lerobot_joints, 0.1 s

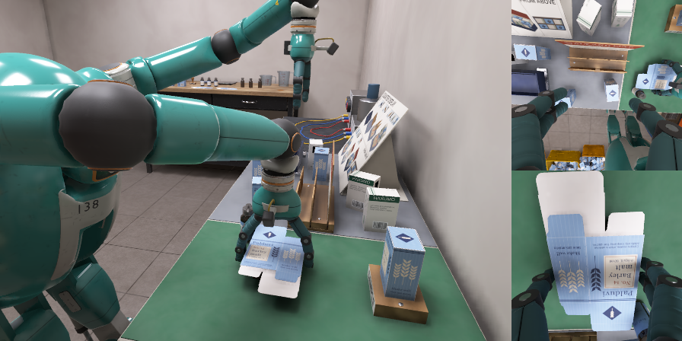R joints 109 33 -90 78 -81 76 66, 523 -10 29, 0 -1 -100, -100 -1 0, 118, tips 0 -67 147, 12 67 148, -12 67 148. L joints 114 67 -64 77 -77 112 -50, 531 272 295, 0 0 -100, 0 -100 0, 89, tips 0 56 146, 12 -50 147, -12 -50 147. Torso joints 446. Base. Camera 599 -563 411, -19 92 -35, 98 21 1
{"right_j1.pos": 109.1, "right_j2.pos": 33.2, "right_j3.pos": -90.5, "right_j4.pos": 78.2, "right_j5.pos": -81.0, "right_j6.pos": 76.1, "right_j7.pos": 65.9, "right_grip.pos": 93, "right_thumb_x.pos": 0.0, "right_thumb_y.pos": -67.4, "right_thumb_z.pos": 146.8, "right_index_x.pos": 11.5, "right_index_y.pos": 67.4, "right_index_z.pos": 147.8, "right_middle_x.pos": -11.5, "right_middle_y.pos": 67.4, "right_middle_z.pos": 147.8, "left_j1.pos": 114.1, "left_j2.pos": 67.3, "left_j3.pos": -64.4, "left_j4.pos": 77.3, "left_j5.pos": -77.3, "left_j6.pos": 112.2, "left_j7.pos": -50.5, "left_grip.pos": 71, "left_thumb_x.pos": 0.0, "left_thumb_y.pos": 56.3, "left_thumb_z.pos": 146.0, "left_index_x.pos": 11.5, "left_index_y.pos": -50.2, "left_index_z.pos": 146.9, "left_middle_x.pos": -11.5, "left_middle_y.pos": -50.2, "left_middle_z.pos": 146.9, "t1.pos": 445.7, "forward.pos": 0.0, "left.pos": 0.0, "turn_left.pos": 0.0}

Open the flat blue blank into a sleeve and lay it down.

{"right_j1.pos": 109.1, "right_j2.pos": 33.2, "right_j3.pos": -90.5, "right_j4.pos": 78.2, "right_j5.pos": -81.0, "right_j6.pos": 76.1, "right_j7.pos": 65.9, "right_grip.pos": 99, "right_thumb_x.pos": 0.0, "right_thumb_y.pos": -71.5, "right_thumb_z.pos": 145.7, "right_index_x.pos": 11.5, "right_index_y.pos": 70.4, "right_index_z.pos": 146.9, "right_middle_x.pos": -11.5, "right_middle_y.pos": 70.4, "right_middle_z.pos": 146.9, "left_j1.pos": 114.1, "left_j2.pos": 67.2, "left_j3.pos": -64.4, "left_j4.pos": 77.2, "left_j5.pos": -77.3, "left_j6.pos": 112.2, "left_j7.pos": -50.5, "left_grip.pos": 58, "left_thumb_x.pos": 0.0, "left_thumb_y.pos": 48.9, "left_thumb_z.pos": 146.0, "left_index_x.pos": 11.5, "left_index_y.pos": -39.1, "left_index_z.pos": 146.9, "left_middle_x.pos": -11.5, "left_middle_y.pos": -39.1, "left_middle_z.pos": 146.9, "t1.pos": 445.7, "forward.pos": -0.1, "left.pos": -0.2, "turn_left.pos": 0.0}
